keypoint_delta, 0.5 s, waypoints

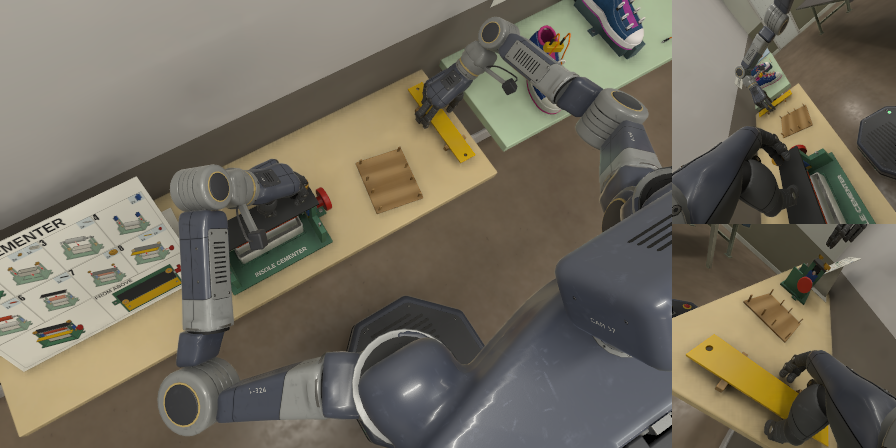R 280 1047 639, 0 100 0, -86 0 -50, 62, tips 15 8 125, 24 86 126, 7 85 125, -10 40 66, -21 39 59. L -78 860 323, 0 100 0, -82 0 -57, 35, tips 15 -22 124, 23 -72 125, 6 -72 125, -10 -40 66, -22 -39 59. Base. Camera 1908, 2 95 32, 100 -2 0

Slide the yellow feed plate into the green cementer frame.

R500500500487499492515500508t500508500i500492500m500490500r500500500l500500500 L500500500496500497503500503t500499500i500500500m500500500r500500500l500500500 B500500500
